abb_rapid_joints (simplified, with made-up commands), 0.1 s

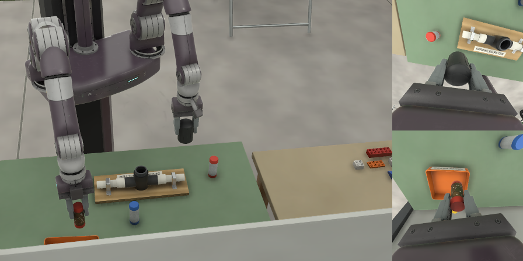R joints 18 38 21 84 0 28 0, 516 -334 181, 14 -5 -99, 30 95 0, 30. L joints -11 17 33 102 0 28 166, 404 120 202, 0 0 -100, -42 -91 0, 50. Torso joints 816. Base. Camera 1490 -720 1353, -59 48 -64, 59 80 6
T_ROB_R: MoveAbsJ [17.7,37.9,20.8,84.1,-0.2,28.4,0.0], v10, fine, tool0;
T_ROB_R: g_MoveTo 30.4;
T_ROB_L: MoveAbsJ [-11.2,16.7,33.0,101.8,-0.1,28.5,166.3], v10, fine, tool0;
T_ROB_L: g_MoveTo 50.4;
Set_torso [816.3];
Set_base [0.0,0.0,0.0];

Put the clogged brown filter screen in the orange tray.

T_ROB_R: MoveAbsJ [21.3,45.1,18.2,76.1,-1.1,31.9,1.1], v400, fine, tool0;
T_ROB_R: g_MoveTo 0.0;
T_ROB_L: MoveAbsJ [-11.2,16.7,33.0,101.7,-0.2,28.6,166.4], v10, fine, tool0;
T_ROB_L: g_MoveTo 40.7;
